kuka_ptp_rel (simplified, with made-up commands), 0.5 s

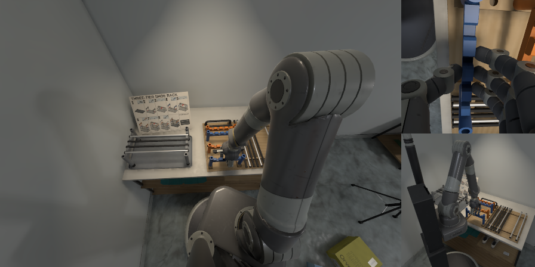R joints -31 25 -3 140 1 13 -7, 376 169 129, 6 3 -100, 88 47 6, 12, tips 0 -19 176, 30 16 178, 0 16 178, -30 16 178. Torso joints 775. Base. Head 24 57. Camera 4 186 911, 50 23 -83, 41 -91 0

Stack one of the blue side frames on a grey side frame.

PTP_REL {A1 -1.56, A2 -11.44, A3 -0.29, A4 -0.01, A5 -5.81, A6 13.27, A7 -3.96}
GRIP(0.0)
SET_thumb({thumb_x 0.0, thumb_y 4.4, thumb_z -2.1})
SET_index({index_x 0.0, index_y -3.3, index_z -1.6})
SET_middle({middle_x 0.0, middle_y -4.4, middle_z -1.5})
SET_ring({ring_x 0.0, ring_y -4.6, ring_z -1.7})
